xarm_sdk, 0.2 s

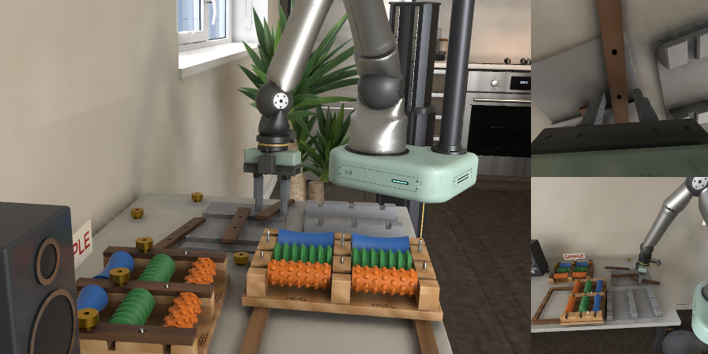R 453 -30 28, 8 5 -100, -29 96 3, 44. Base. Camera 1411 676 409, -77 -58 -26, -61 80 2
arm.set_servo_cartesian([452.9, -30.4, 27.6, 178.5, 5.2, -163.1])
arm.set_gripper_position(340)
base.move(0.0, 0.0, 0.0)

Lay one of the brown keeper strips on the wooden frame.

arm.set_servo_cartesian([453.3, -30.8, 27.2, 178.6, 5.4, -163.1])
base.move(0.0, 0.1, 0.0)
